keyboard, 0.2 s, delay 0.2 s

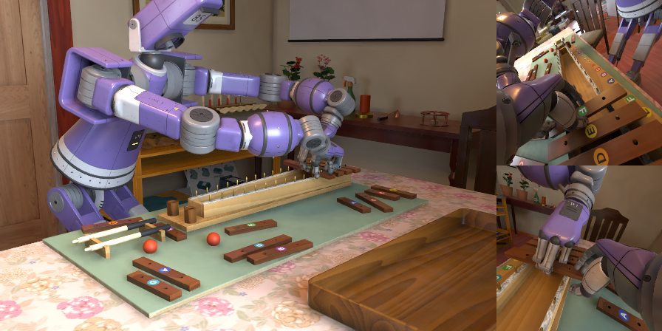R 224 360 1456, -5 90 44, 78 -24 58, 32, tips 15 24 124, 24 70 125, 6 70 126, -10 40 66. L 193 360 1525, -6 99 11, 72 -4 69, 23, tips 16 -27 124, 23 -66 125, 7 -66 125, -10 -43 56. Base. Camera 448, 0 23 97, 100 0 0

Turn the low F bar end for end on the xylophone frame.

R> a10 r5 s35 k2 e7 j1 x1 middle 0 -1 0 L> r2 k1 l1 x15
